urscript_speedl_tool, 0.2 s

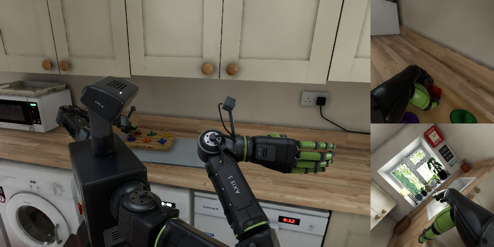R 282 245 524, 85 14 52, 53 -14 -84, 96, tips 15 -12 123, 21 106 124, 4 106 125, -13 107 122, -28 104 102. L -313 590 1453, 52 68 51, 70 0 -72, 24, tips 15 -20 124, 15 -74 125, 6 -44 70, -10 -41 63, -21 -39 58. Base. Camera 665, 0 35 94, 100 0 0

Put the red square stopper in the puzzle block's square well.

speedl(in_tool([0.000, -0.001, 0.002, 0.00, 0.00, 0.00]), a=5) # right
rq_move(0) # right
set_thumb([0.000, 0.000, 0.000]) # right
set_index([0.000, 0.000, 0.000]) # right
set_middle([0.000, 0.000, 0.000]) # right
set_ring([0.000, 0.000, 0.000]) # right
set_little([0.000, 0.000, 0.000]) # right
speedl(in_tool([0.050, 0.026, -0.150, -0.07, -0.07, 0.06]), a=5) # left
rq_move(176) # left
set_thumb([0.000, 0.000, 0.000]) # left
set_index([0.000, 0.000, 0.000]) # left
set_middle([0.000, 0.001, 0.021]) # left
set_ring([0.000, 0.000, 0.006]) # left
set_little([0.000, -0.002, 0.005]) # left
set_base([0.000, 0.000, 0.00])
